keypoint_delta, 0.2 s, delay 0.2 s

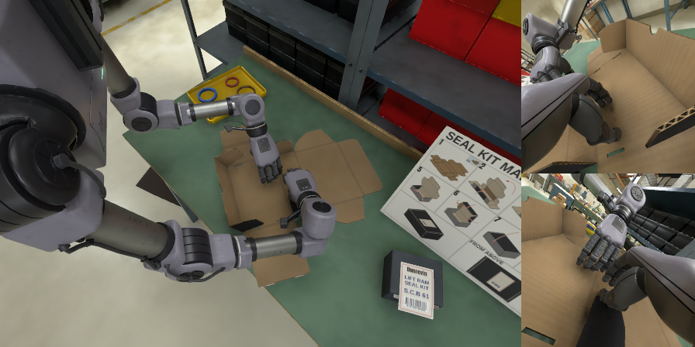R 41 806 439, -9 92 37, -24 -38 89, 15, tips 17 37 122, 22 67 125, 5 67 125, -13 68 122, -33 69 110. L -47 824 515, 0 100 0, -34 0 94, 51, tips 15 -15 124, 24 -81 125, 5 -81 125, -14 -80 122, -35 -80 109. Base. Camera 841, -5 85 52, 100 6 0

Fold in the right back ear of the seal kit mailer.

R505429488511514453496496519t496466503i500500500m500500500r500501500l500501500 L497497498492498522503501486t500510500i501492499m500491501r499493500l499493500 B500500500
